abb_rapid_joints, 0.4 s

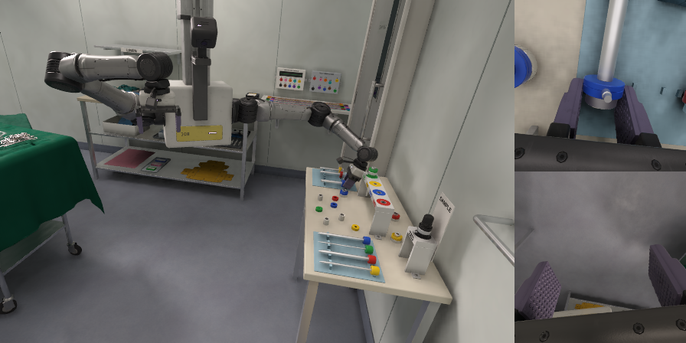R joints 129 38 -104 98 -59 96 -122, 485 -182 1184, 0 0 -100, 0 -100 0, 94. L joints 78 88 -100 73 111 -84 -139, 335 670 824, -17 -31 -93, -88 48 0, 36. Torso joints 257. Base. Camera 1377 -204 1464, -84 33 -43, 33 94 7
T_ROB_R: MoveAbsJ [128.7,37.7,-104.4,97.6,-58.9,96.2,-122.2], vmax, fine, tool0;
T_ROB_R: g_MoveTo 94.0;
T_ROB_L: MoveAbsJ [78.2,88.0,-100.4,72.6,111.3,-83.9,-138.6], vmax, fine, tool0;
T_ROB_L: g_MoveTo 35.7;
Set_torso [257.0];
Set_base [0.0,0.0,0.0];

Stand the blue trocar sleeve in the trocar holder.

T_ROB_L: MoveAbsJ [81.3,90.6,-96.1,77.9,106.9,-88.1,-133.5], vmax, fine, tool0;
T_ROB_L: g_MoveTo 0.1;
